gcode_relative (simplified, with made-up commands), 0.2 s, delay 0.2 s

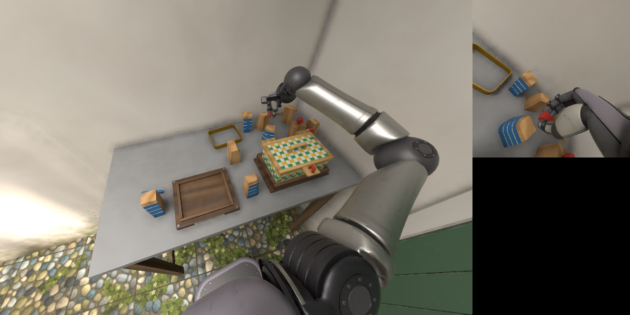R 532 -389 958, 1 0 -100, 95 -32 1, 12, tips 13 27 104, 20 52 105, 5 52 105, -9 36 47. Base. Head -26 51. Camera 119 -35 1336, 56 -27 -78, -43 -90 0

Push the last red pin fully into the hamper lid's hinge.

G91 G1 X-18.8 Y44.7 Z-8.4 A0.2 B-0.1 C3.8 S0.0
